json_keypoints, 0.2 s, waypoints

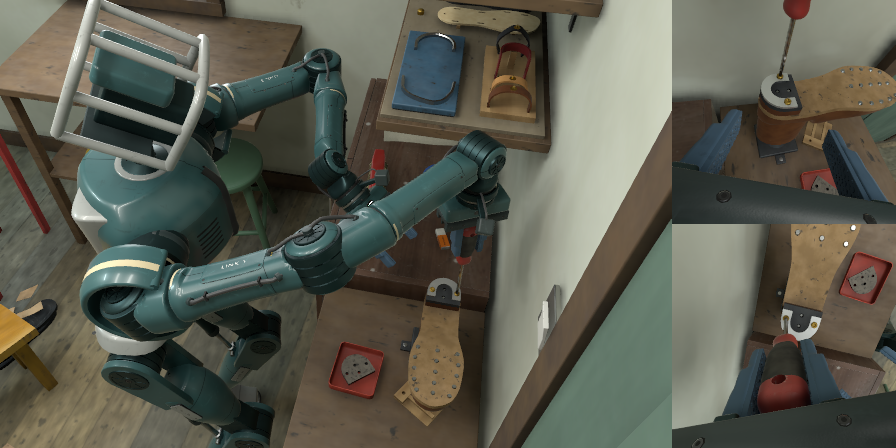R 592 -65 363, 6 -7 -100, -97 -26 -4, 32. L 481 -3 281, 69 -44 -57, -54 -84 0, 76. Base. Camera 367 -731 1186, -1 65 -76, 100 2 0
{"right": {"points": [585.3, -56.2, 482.2, 617.2, -58.0, 363.7, 567.4, -71.4, 361.8]}, "left": {"points": [398.1, 50.1, 350.3, 454.4, -43.8, 281.4, 506.9, 37.2, 281.5]}, "base": [0.0, 0.0, 0.000]}

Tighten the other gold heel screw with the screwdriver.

{"right": {"points": [587.3, -54.2, 485.3, 602.5, -64.2, 366.2, 582.5, -63.0, 365.3]}, "left": {"points": [398.5, 50.2, 350.1, 454.7, -43.7, 281.2, 507.2, 37.2, 281.2]}}
